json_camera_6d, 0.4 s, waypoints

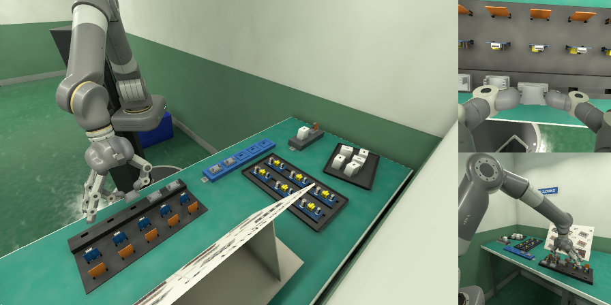R -293 118 611, 17 88 44, -74 41 -53, 28, tips 0 -29 158, 30 109 169, 0 23 161, -30 109 169. Base. Camera 564, 0 -80 -61
{"arm": {"position": [-0.293, 0.118, 0.611], "rotation": [0.650, 0.233, -0.723, -0.740, 0.409, -0.533], "gripper": 0.028, "thumb": [0.000, -0.029, 0.158], "index": [0.030, 0.109, 0.169], "middle": [0.000, 0.023, 0.161], "ring": [-0.030, 0.109, 0.169]}, "base": [0.000, 0.000, 0.000]}

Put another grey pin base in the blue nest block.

{"arm": {"position": [-0.223, 0.058, 0.641], "rotation": [0.654, 0.235, -0.719, -0.737, 0.412, -0.535], "gripper": 0.013, "thumb": [0.000, -0.025, 0.156], "index": [0.030, 0.101, 0.173], "middle": [0.000, 0.017, 0.158], "ring": [-0.030, 0.100, 0.173]}, "base": [0.000, 0.000, -0.001]}
